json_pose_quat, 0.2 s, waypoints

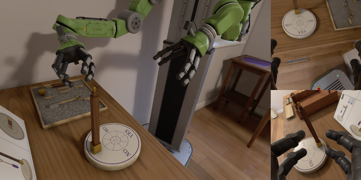R 592 -104 200, 48 79 -38, 75 -60 -29, 33, tips 19 -25 147, 18 25 147, -18 25 147, -18 -25 146. L 361 89 220, 56 -40 -72, -54 -84 5, 126, tips 18 74 147, 18 -74 147, -18 -74 147, -18 74 147. Camera 882 277 430, -74 -45 -49, -56 82 10
{"right": {"position": [0.592, -0.104, 0.200], "rotation": [0.346, -0.780, -0.285, -0.437], "gripper": 0.033, "thumb": [0.019, -0.025, 0.147], "index": [0.018, 0.025, 0.147], "middle": [-0.018, 0.025, 0.147], "ring": [-0.018, -0.025, 0.146]}, "left": {"position": [0.361, 0.089, 0.220], "rotation": [0.125, 0.893, -0.251, 0.351], "gripper": 0.126, "thumb": [0.018, 0.074, 0.147], "index": [0.018, -0.074, 0.147], "middle": [-0.018, -0.074, 0.147], "ring": [-0.018, 0.074, 0.147]}}

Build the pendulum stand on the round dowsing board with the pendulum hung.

{"right": {"position": [0.575, -0.142, 0.176], "rotation": [0.318, -0.838, -0.215, -0.387], "thumb": [0.019, -0.024, 0.147], "ring": [-0.018, -0.024, 0.146]}, "left": {"rotation": [0.125, 0.893, -0.251, 0.352]}}
